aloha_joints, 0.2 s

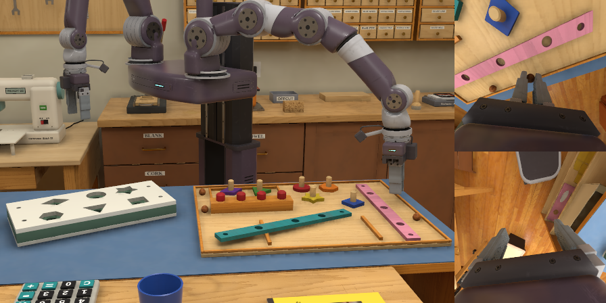R joints -12 15 30 123 0 13 12, 322 -132 167, 0 0 -100, 0 100 0, 94. L joints 115 71 13 51 0 41 0, -171 686 51, -4 7 -100, -91 -41 0, 16. Torso joints 841. Base. Camera 925 1454 501, -57 -77 -27, -80 60 0
[2.004, 1.236, 0.222, 0.888, -0.006, 0.717, -0.004, 0.17, -0.205, 0.257, 0.517, 2.149, -0.003, 0.219, 0.208, 1.00, 0.841, 0.000, 0.000, 0.000]

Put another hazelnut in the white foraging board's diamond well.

[1.952, 1.073, 0.290, 1.039, -0.001, 0.664, -0.022, 0.14, -0.205, 0.257, 0.517, 2.149, -0.002, 0.220, 0.207, 1.00, 0.841, 0.000, 0.000, 0.000]
